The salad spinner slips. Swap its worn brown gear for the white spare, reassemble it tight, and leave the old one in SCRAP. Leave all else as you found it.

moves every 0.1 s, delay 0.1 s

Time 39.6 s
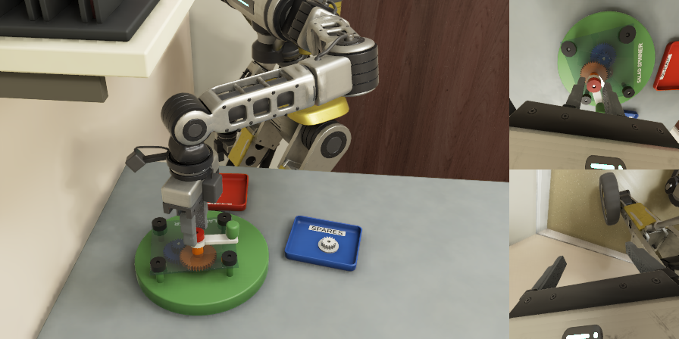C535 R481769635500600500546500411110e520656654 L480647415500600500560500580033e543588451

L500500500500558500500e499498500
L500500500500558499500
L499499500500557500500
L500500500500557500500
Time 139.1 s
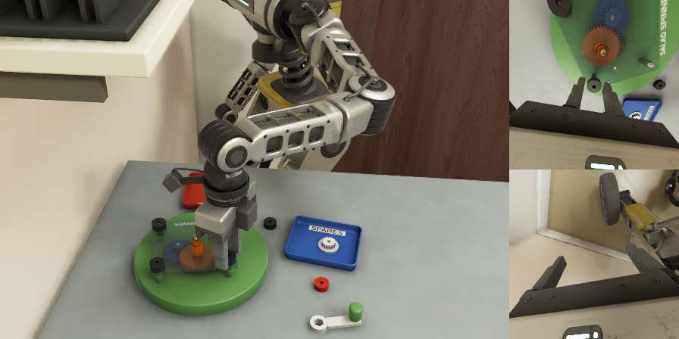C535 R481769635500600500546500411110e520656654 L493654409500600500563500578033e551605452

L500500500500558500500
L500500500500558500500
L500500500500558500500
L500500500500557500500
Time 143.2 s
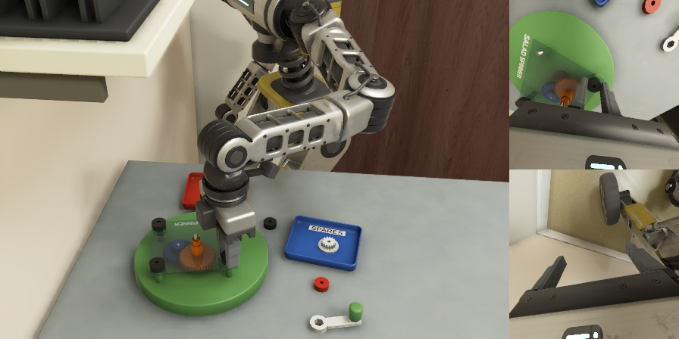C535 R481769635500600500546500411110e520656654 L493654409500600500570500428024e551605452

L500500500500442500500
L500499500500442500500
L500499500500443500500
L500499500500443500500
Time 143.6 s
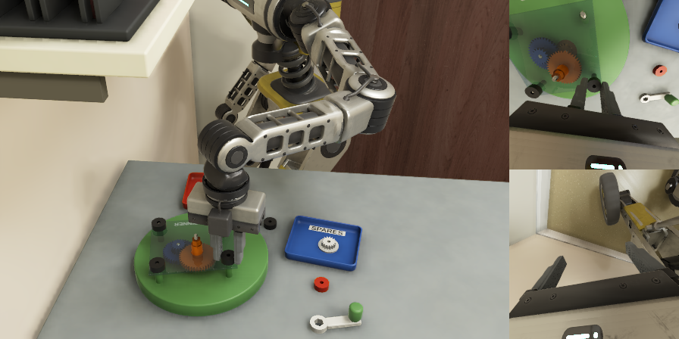C535 R481769635500600500546500411110e520656654 L493654409500600500600500496024e551605452

L500499500500442500500
L500499500500442500500
L500499500500442500500
L500501500500442500500
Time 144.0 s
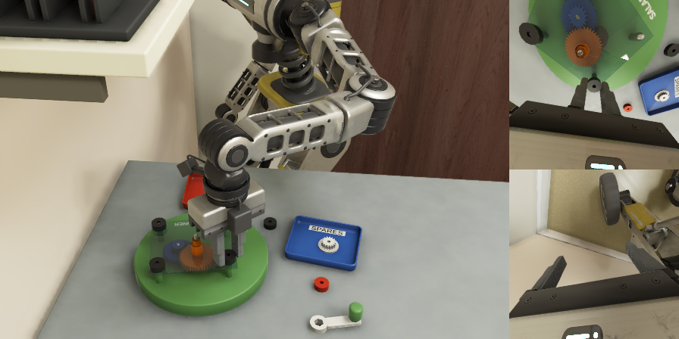C535 R481769635500600500546500411110e520656654 L493653409500600500567500574024e551605452

L500501500500443500500
L500500500500443500500
L500500500500446500500
L500500500500467500500e501497500
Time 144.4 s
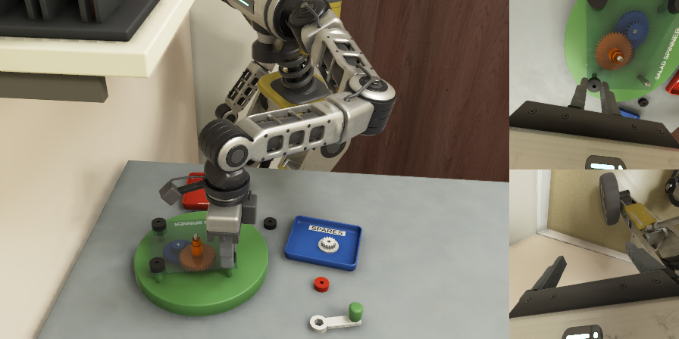C535 R481769635500600500546500411110e520656654 L493654409500600499482500598024e551606452

L500499500501489500500
L500494500501498500500
L500489500
L500481500
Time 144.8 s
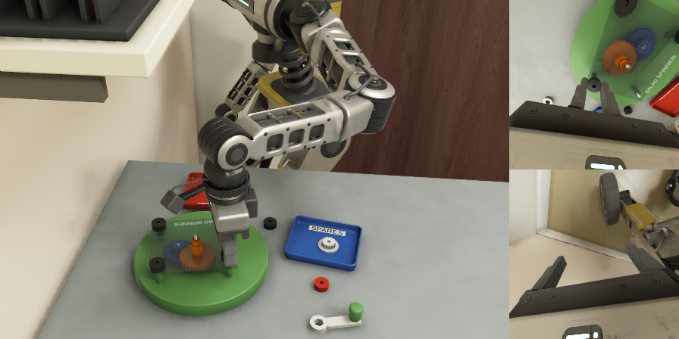C535 R481769635500600500546500411110e520656654 L493650409500600500478500598024e551605452

L500476500
L500479500
L500486500
L500493500
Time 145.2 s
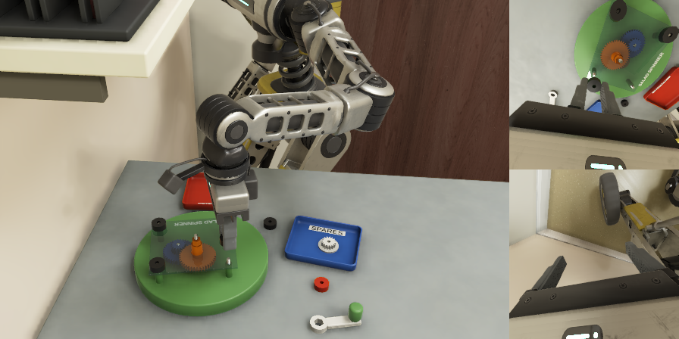C535 R481769635500600500546500411110e520656654 L493643409500600500478500598024e549603451

hold
hold
hold
L504500501500506500500
L509500502500513500500
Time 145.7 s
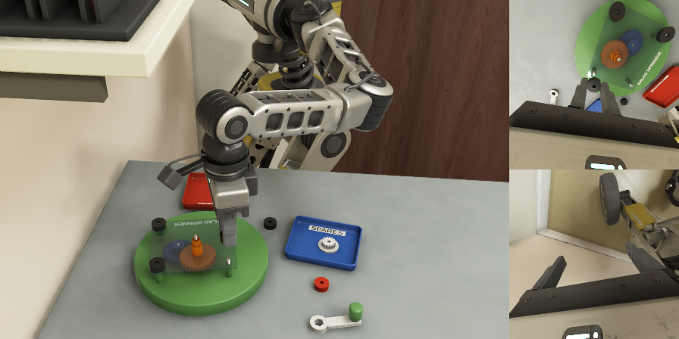C535 R481769635500600500546500411110e520656654 L494642409500600500482500598024e550603451

L515500502500523500500
L521500503500534500500
L526500504500541500500
L529500505500545500500
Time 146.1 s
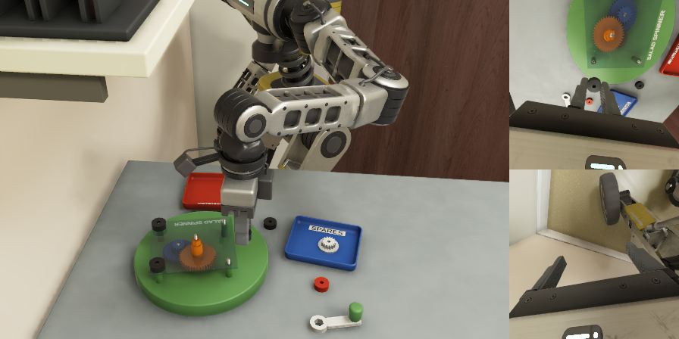C535 R481769635500600500546500411110e520656654 L503642410500600500529500596024e559600453

L529501505500547500500
L527503505500547500500
L524506504500547500500
L520510504501547500500
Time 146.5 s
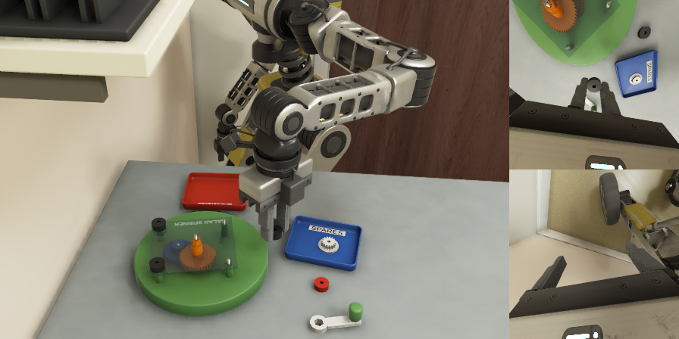C535 R481769635500600500546500411110e520656654 L515643412500600500584500554024e570594458

L515514503501547500500
L511518502500547500500
L507523501499547500500
L503526500500547500500e502502501
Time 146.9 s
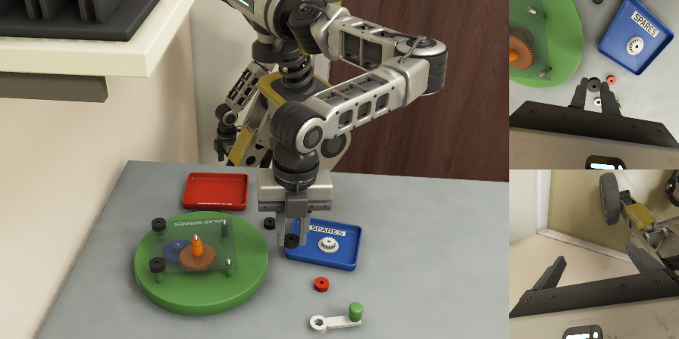C535 R481769635500600500546500411110e520656654 L520651413500600500599500485024e574591461

L501528500500548500500e499504499
L500529500500546501500e498504498
L500528500500536500500
L500524500500525500500
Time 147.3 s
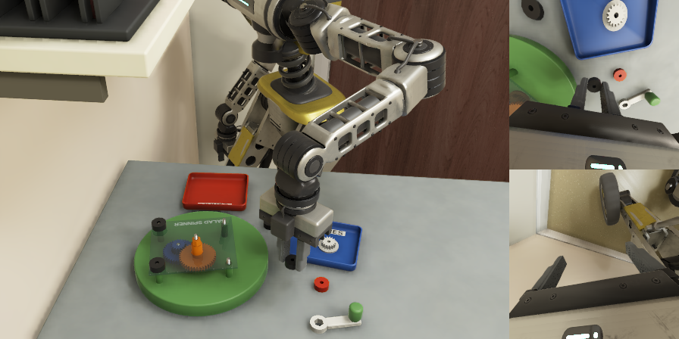C535 R481769635500600500546500411110e520656654 L520664413500600500570500428024e573593460

L500519500500513500500
L500513500
L500506500
hold
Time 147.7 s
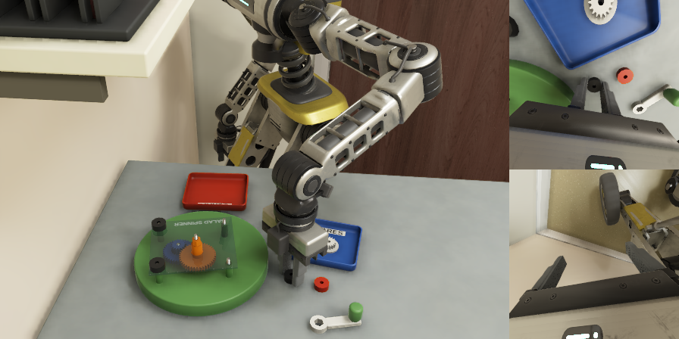C535 R481769635500600500546500411110e520656654 L520670413500600500561500421024e572594459

L500501500
hold
L500501500500500500514
hold
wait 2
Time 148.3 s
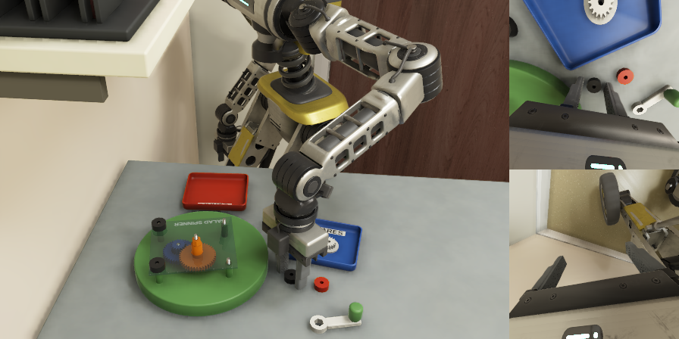C535 R481769635500600500546500411110e520656654 L520670413500600500561500421038e572594459

L500498500
L500493500
L500485500500502500500
L500473500500514500500
L499462500500528500500
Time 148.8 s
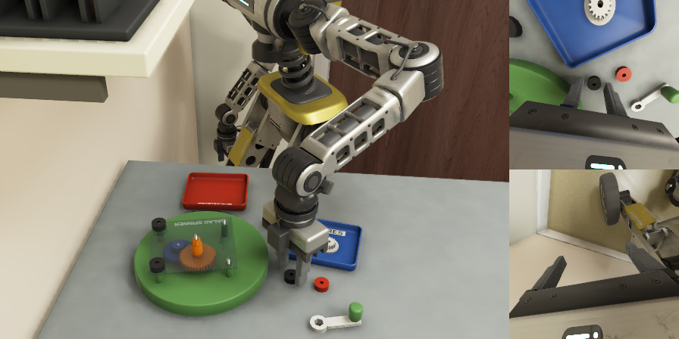C535 R481769635500600500546500411110e520656654 L520663413500600500554500416038e573593460

L497455499500539500500
L491455498500544500500
L479466497500546500500
L466478495500546500500
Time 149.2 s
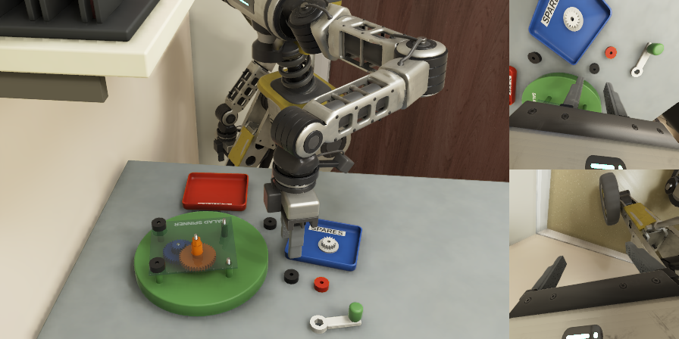C535 R481769635500600500546500411110e520656654 L517646413500600500502500400038e571594459

L455490494500546500500
L449497493500545499500
L446500492500545499500
L445501492500545500500e445510490
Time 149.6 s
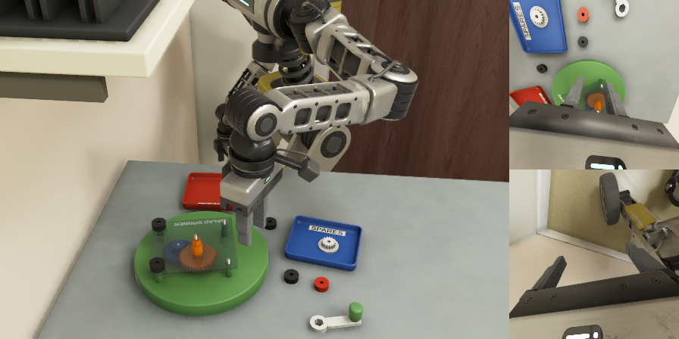C535 R481769635500600500546500411110e520656654 L497642410500600500438500422038e550603451

L446501492500545501500e446503495
L447500492499544501500e444501499
L452502493499541500500
L460504494499536500500
